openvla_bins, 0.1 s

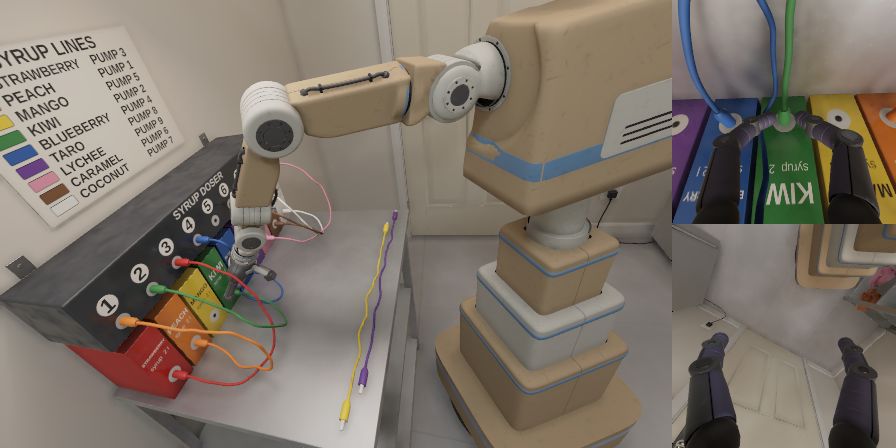R 750 -425 870, 22 79 57, -94 32 -8, 126, tips 0 -74 146, 0 74 147. L -266 175 824, -34 68 65, -25 61 -76, 21, tips 0 21 145, 0 -17 145. Base. Camera 609, -22 -79 -57

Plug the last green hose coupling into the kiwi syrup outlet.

128 128 128 128 128 128 255 128 128 128 128 128 128 135 124 122 128 130 128 96 128 128 128 128 128 128 128 128 128
